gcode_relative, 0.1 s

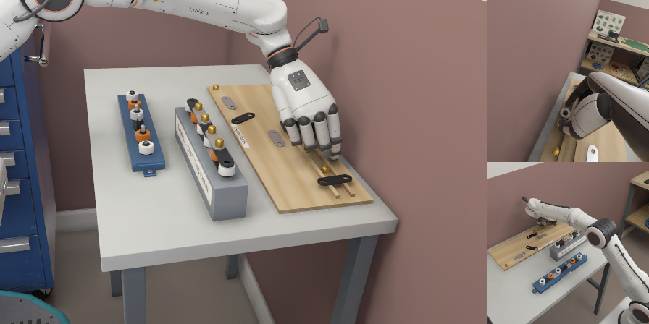R 855 -74 881, 38 0 -92, 0 -100 0, 21, tips 21 37 177, 22 97 178, 9 62 105, -14 57 94, -30 56 84. Base. Camera 373 -928 1392, 28 81 -51, 96 -28 8

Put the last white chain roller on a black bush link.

G91 G1 X-0.1 Y-0.6 Z0.6 A0.0 B0.0 C0.0 S13.8
